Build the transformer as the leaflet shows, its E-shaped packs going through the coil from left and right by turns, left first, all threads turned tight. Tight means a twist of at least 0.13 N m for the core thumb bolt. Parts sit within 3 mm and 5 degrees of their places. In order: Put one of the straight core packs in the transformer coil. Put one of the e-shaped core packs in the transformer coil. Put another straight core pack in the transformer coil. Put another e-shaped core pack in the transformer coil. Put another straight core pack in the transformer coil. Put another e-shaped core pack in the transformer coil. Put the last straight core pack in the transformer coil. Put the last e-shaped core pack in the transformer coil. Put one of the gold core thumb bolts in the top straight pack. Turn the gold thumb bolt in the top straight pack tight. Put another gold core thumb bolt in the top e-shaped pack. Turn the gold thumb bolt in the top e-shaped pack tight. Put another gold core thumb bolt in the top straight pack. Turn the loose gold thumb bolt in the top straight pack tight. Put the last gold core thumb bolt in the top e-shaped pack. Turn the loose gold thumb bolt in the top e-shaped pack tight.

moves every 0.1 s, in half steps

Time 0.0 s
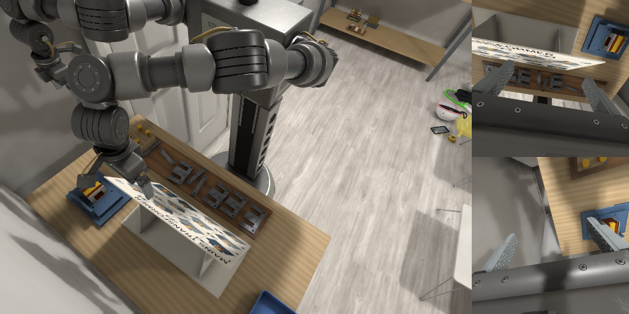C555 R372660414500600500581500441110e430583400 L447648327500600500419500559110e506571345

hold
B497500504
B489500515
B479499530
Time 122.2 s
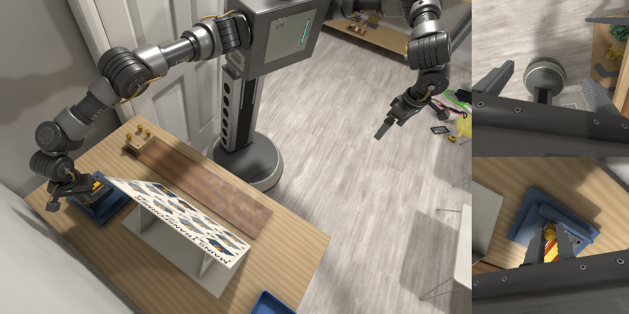C555 R391706340500600500400500494018e437612387 L641660391500600500416500445110e644584454

R500498502500626500500
R500498502500624500500
R500498502500624500500
R500498502500624500500
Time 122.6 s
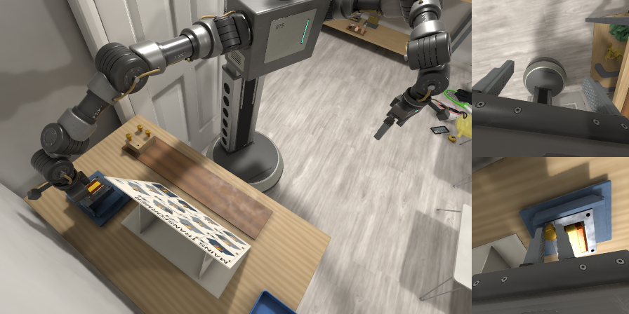C555 R391706340500600500424500565018e436610389 L641660391500600500416500445110e644584454

R500498502500626500500
R500498502500624500500e498498504
R500498502500622500500
R500498502500624500500e502498500
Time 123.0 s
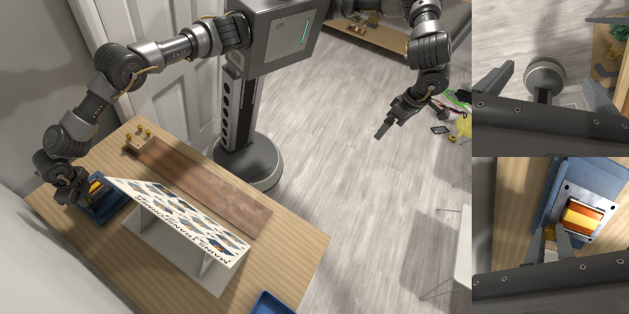C555 R391706340500600500514500599018e435610390 L641660391500600500416500445110e644584454

R500498502500626500500
R500498502500626500500e502500496
R500498502500624500500
R500498502500614500500e502498498
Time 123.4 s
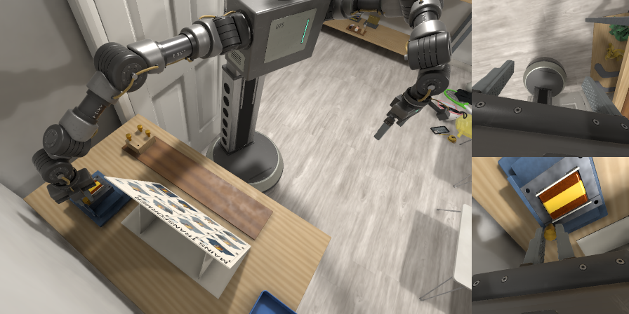C555 R391706340500600500586500551018e435610390 L641660391500600500416500445110e644584454

R500498502500576500500
R500498502500530500500
hold
hold
R500498502500500500510
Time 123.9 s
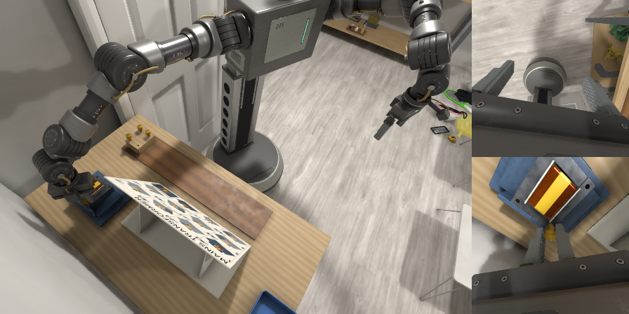C555 R391706340500600500595500530018e435610390 L641660391500600500416500445110e644584454

R500498502500500500507
hold
hold
R502498500500490500500
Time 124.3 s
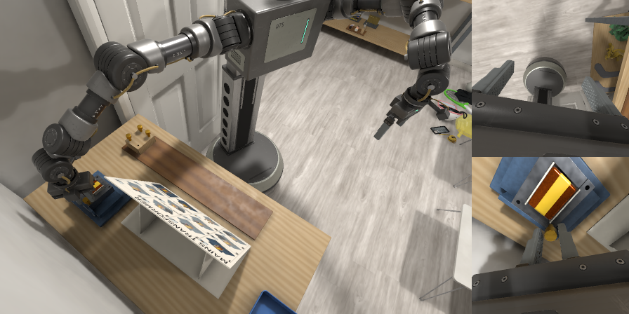C555 R391706340500600500595500530025e435610390 L641660391500600500416500445110e644584454

R500498500500450500500
R500500500500404500500
R500500500500382500500
R500500500500376500500
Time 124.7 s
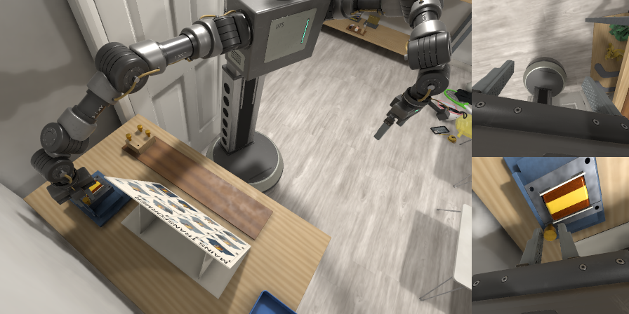C555 R391706340500600500565500576025e436610388 L641660391500600500416500445110e644584454

R500500500500374500500
R502500500500374500500
R502498500500378500500
R500498500500378500500
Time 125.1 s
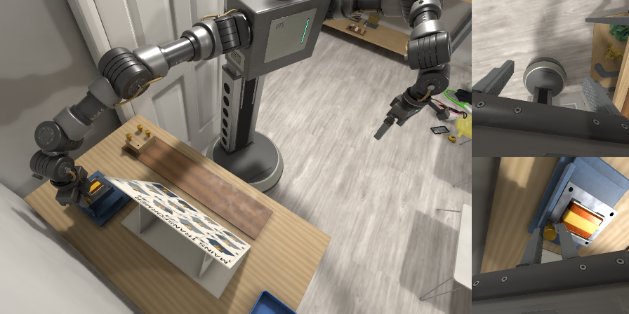C555 R391706340500600500481500598025e437613387 L641660391500600500416500445110e644584454

R500498500500376500500
R500500502500376498500e488540504
R500500500500376498500
R500500502500376500500
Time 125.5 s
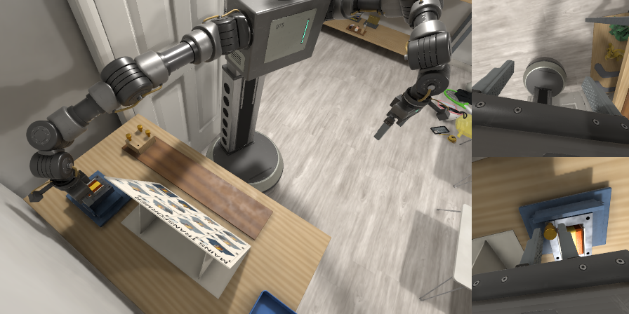C555 R391706340500600500412500547025e436620387 L641660391500600500416500445110e644584454

R502500500500376500500
R502500502500374498500e486522512
R500498502500376498500e490512512
R500498500500376498500e496502504
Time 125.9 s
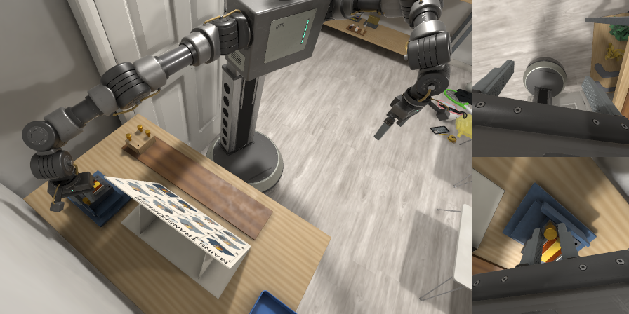C555 R391706340500600500408500461025e434624389 L641660391500600500416500445110e644584454

R500500500500376500500e502498498
R502500500500376500500e502498496
R502498500500376500500e500500500
R500498500500376500500e498502502
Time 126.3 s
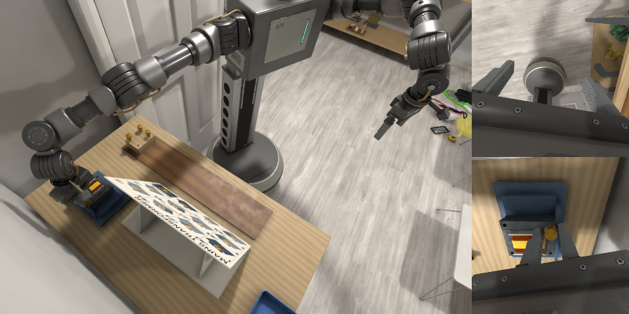C555 R391706340500600500462500408025e434624389 L641660391500600500416500445110e644584454

R500500502500374500500e500502500
R500500502500382500474e500500498
R500500500500426500500
R500498500500470500500e500496498
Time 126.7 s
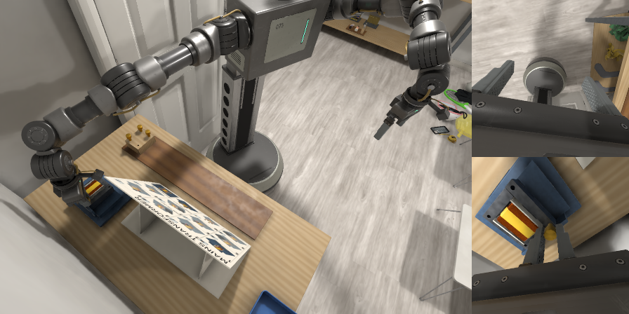C555 R391706340500600500546500411019e434625389 L641660391500600500416500445110e644584454

hold
R500500502500508500500
R500500502500550500500
R500500500500596500500
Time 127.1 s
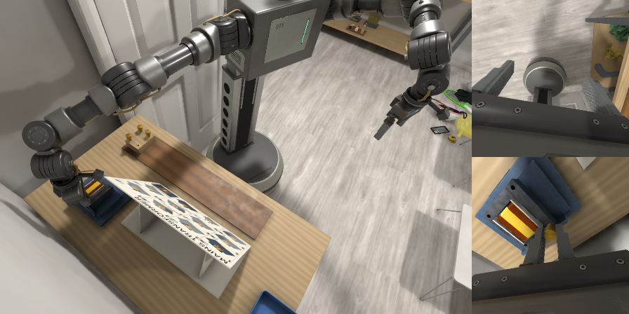C555 R391706340500600500537500407018e435623388 L641660391500600500416500445110e644584454

R500500502500622500500
R500500502500624500500
R500500502500624500500
R500500502500626500500
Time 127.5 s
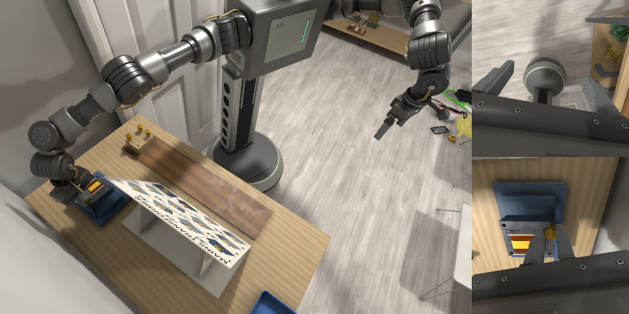C555 R391706340500600500452500412018e437617386 L641660391500600500416500445110e644584454

R500500502500626500500
R500500502500626500500
R500500502498626500500
R500500502498624500500
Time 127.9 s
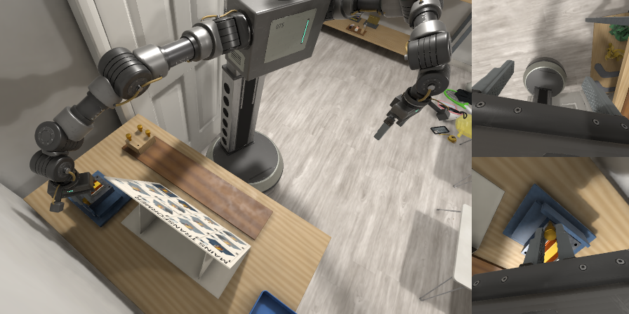C555 R391706340500600500402500482018e437612387 L641660391500600500416500445110e644584454

R500500502500624500500
R500500502500626500500
R500500502500626500500
R500500502500626498500
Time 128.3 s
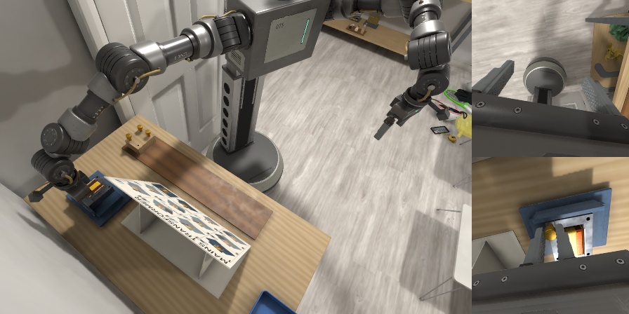C555 R391706340500600500425500566018e436610389 L641660391500600500416500445110e644584454

R500500502500624498500
R500500502500624500500e498500504
R500500502500622500500
R500500502500624500500e504498498
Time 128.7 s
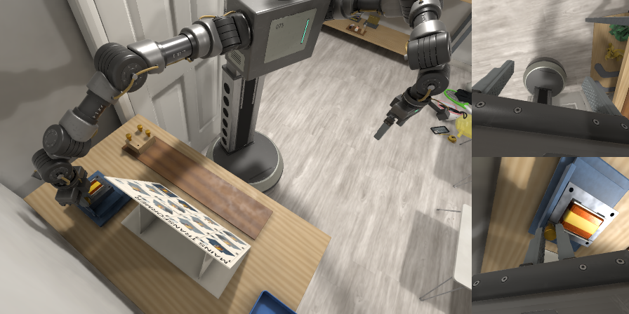C555 R391706340500600500503500600018e435610390 L641660391500600500416500445110e644584454

R502500502500626500500
R500500502500626500500e502498500
R500500502500624500500
R500500502500618500500e502500498
